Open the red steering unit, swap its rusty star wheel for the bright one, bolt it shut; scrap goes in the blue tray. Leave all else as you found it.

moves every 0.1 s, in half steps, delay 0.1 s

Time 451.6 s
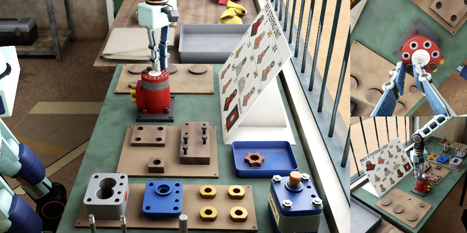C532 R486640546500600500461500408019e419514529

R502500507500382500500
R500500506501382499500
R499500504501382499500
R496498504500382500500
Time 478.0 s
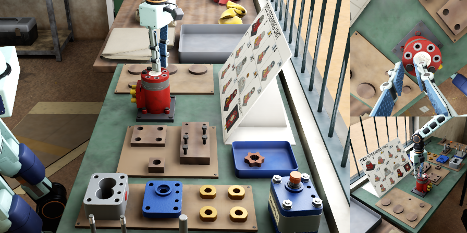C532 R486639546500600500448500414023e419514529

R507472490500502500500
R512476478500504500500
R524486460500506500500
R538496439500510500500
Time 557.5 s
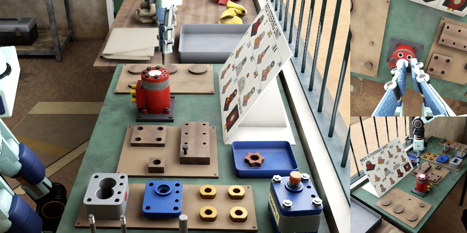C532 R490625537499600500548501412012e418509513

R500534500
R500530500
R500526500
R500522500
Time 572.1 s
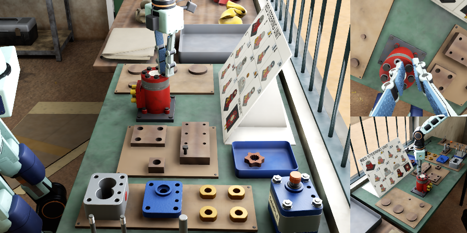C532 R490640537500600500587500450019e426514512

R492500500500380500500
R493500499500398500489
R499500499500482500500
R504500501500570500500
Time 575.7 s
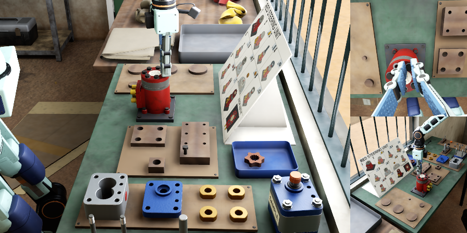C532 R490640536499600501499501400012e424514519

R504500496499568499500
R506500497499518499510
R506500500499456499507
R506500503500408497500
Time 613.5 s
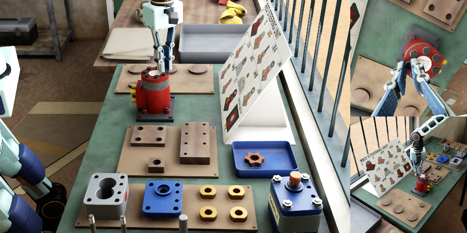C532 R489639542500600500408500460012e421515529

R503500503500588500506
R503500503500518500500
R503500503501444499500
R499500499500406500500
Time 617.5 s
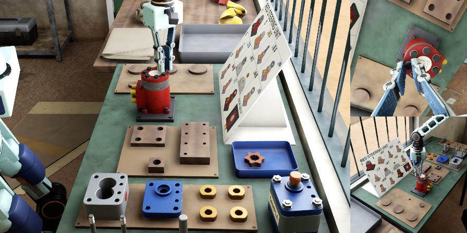C532 R489639542500600500413500451014e421515529

R502500504500590500505
R502500504500520500500
R501500501499444499500
R500500500500418500500
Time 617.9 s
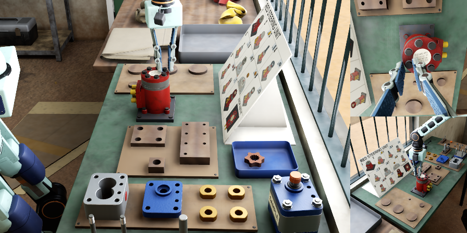C532 R489639543500600500409500458019e420516530

R501500499501426499500
R501500499501456499500
hold
hold
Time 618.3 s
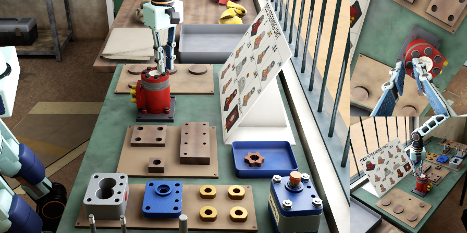C532 R490639542500600500424501435019e421515527

hold
R500500500499532501489
R500500500499564501500
R500502503500586500500
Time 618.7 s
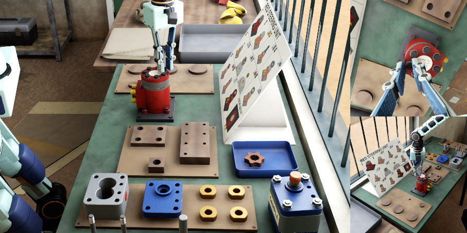C532 R489639542499600500411499454014e421515529

R502500504501584499505
R503500503501518499500
R501500501500440500500
R500500500500404500500
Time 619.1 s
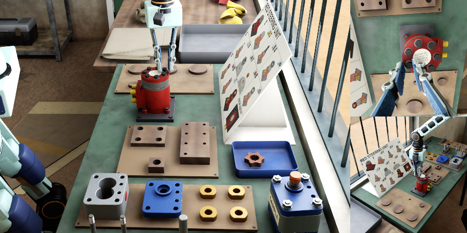C532 R489640542500600500410500457019e421516530

R501498499501412499489
R500500500500484500500
R500500500500560500500
R503500503500594500500
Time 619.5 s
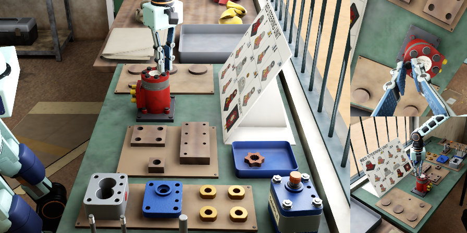C532 R489639542500600500413500451014e421515528

R503500503500590500505
R503500503500522500500
R501500501500444500500
R500500500500406500500
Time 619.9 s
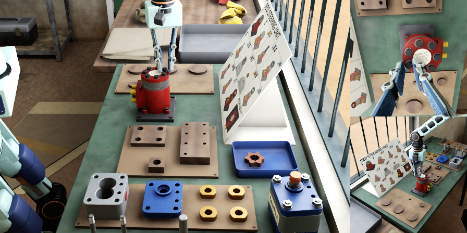C532 R490640543500600500406500465019e421516530

R500500500500414497489
R500500500501486499500
R499500499500560500500
R501500501500594500500
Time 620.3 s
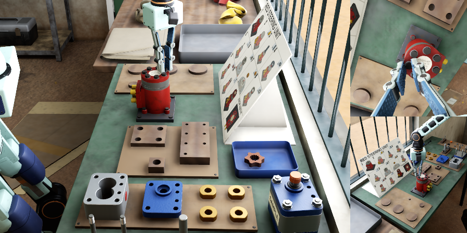C532 R489640542500600500408500461012e421515529

R503500503500586500506
R503500503500518500500
R503500503500444500500
R500498500500406500500
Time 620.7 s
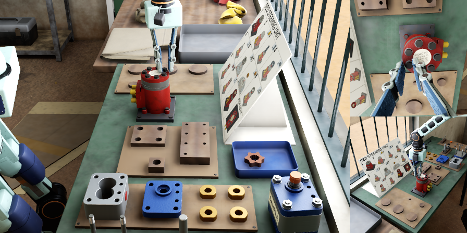C532 R490640543500600500406500465019e421516530

R500498497501414499490
R500500500500484500500
R500500500500560500500
R503500503500596500500
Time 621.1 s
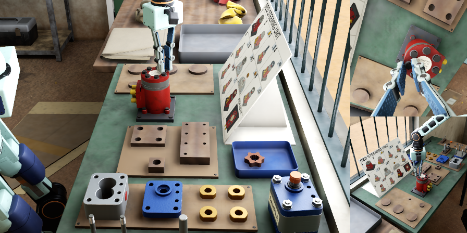C532 R489639542500600500408500460014e421515528

R503500503500590500505
R503500503500520500500
R501500501500444500500
R500500500500406500500
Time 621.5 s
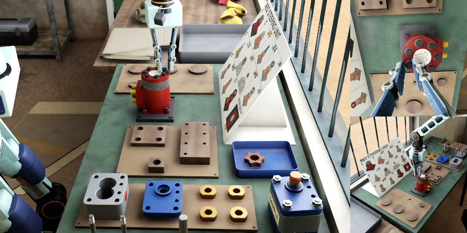C532 R490640542500600500406500465019e421516530

R500500500501414499489
R500500500501484499500
R500500500500560500500
R503500503500596500500
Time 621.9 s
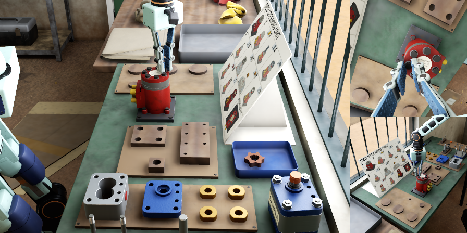C532 R489640542500600500408500460012e421515528

R503500503500590500506
R503498503500520500500
R501500501500444500500
R499500499500406500500
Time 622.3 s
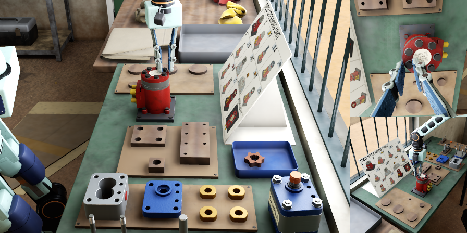C532 R490640543500600500406500466019e421516530

R500500497500412500490
R500500500500482500500
R500500500500560500500
R503500503500596500500
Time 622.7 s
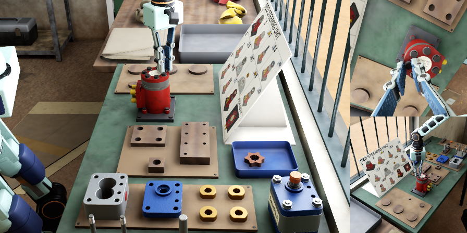C532 R489640542500600500408500460014e421515528

R503500503500590500505
R503500503499520499500
R501500501500444497500
R500498500501406499500
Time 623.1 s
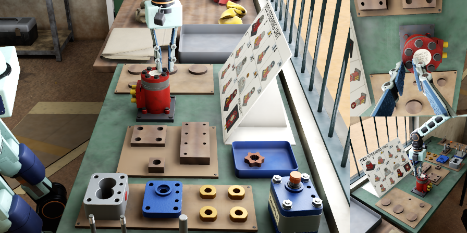C532 R490640543500600500407500464019e421515530

R501498499500414500489
R500500500500486500500
R499502501500562500500
R503500503500596500500
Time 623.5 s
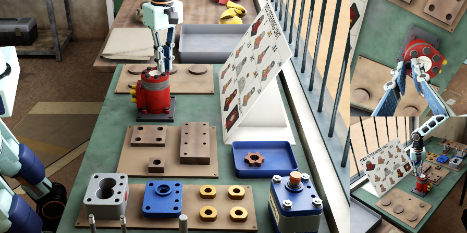C532 R489639542500600500412500452013e421515528

R503500503500588500506
R503500503500520500500
R503500503501444499500
R500500500500408500500
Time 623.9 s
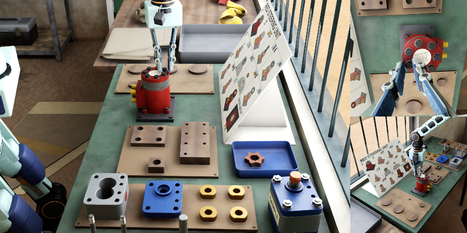C532 R490640543500600500407500464019e421515530

R500498497500414500490
R500500500500484500500
R500502500500560500500
R503500503500596500500
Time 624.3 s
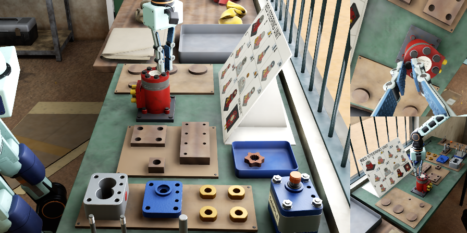C532 R489639542500600500409500459014e421515528

R503500503500592500505
R503500503501522499500
R501500501501444499500
R499500499500408500500
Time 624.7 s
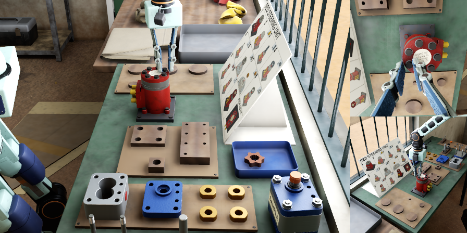C532 R490639542500600500406500465019e421515529

R500500500500412500489
R501500501500482500500
R500500500500562500500
R503500503500598500500
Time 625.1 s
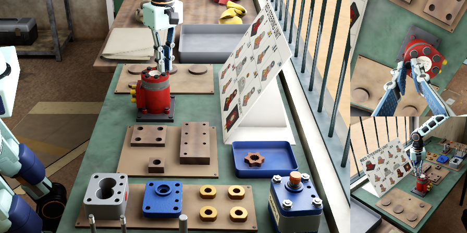C532 R489640542500600500408500460012e421515528

R503500503500592500507
R503500503499520499500
R501500501499444499500
R500498500501418499500
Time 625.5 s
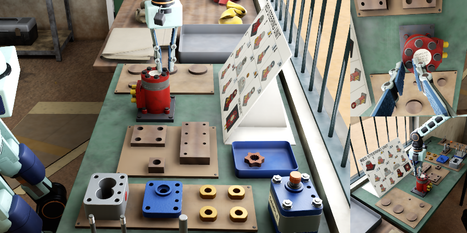C532 R490640543500600500406500466020e421516530

R500498497501426499500
R500500500500456500500
hold
hold
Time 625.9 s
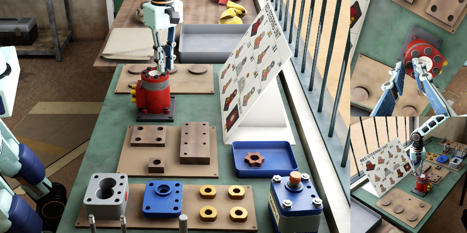C532 R490639543500600500424500435020e421515527

hold
R500500500500532500489
R500500500500564500500
R499500501500584500500
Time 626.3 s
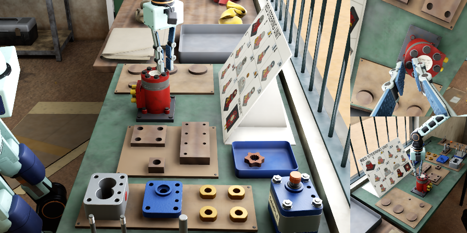C532 R489639542500600500411500454014e421515529

R502500504500582500505
R503500503500516500500
R503500503500440500500
R500500500500406500500
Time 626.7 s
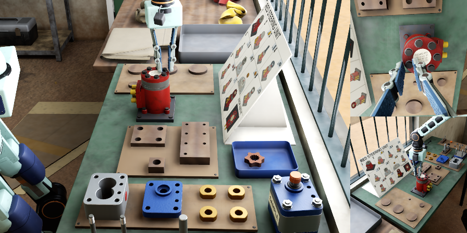C532 R490640543500600500410500457019e421516530

R500498497501412499489
R501500499501484499500
R500500500500560500500
R503500503499596501500
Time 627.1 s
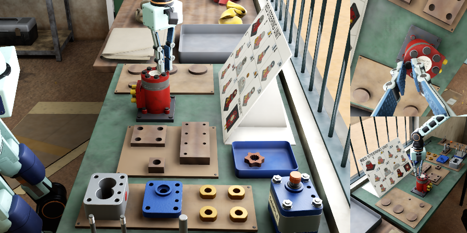C532 R489640542500600500413500451014e421515528

R503500503500590500505e491506533
R503500503500520500500
R503500503500444500500
R500500500500408500500
